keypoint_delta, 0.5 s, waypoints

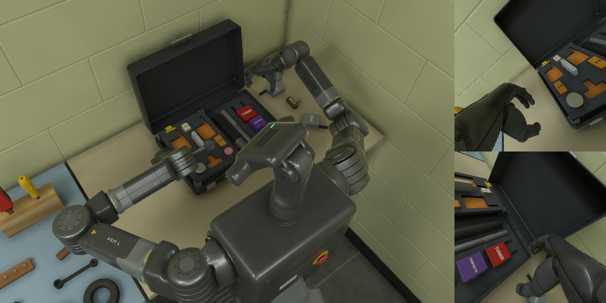R 124 1140 1080, 0 100 0, -90 0 44, 74, tips 15 2 124, 24 91 126, 7 91 125, -9 40 66, -21 39 60. L -169 1117 697, 0 100 0, 59 0 -81, 38, tips 15 -20 124, 24 -73 125, 7 -73 125, -10 -40 65, -21 -39 60. Base. Camera 1268, 0 82 57, 100 0 0

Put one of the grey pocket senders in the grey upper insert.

R557575581475500472529501527t500501500i500500500m500500500r500500500l500500500 L500500500497500504502500496t500500500i500500500m500501500r500500500l501500500 B500500500
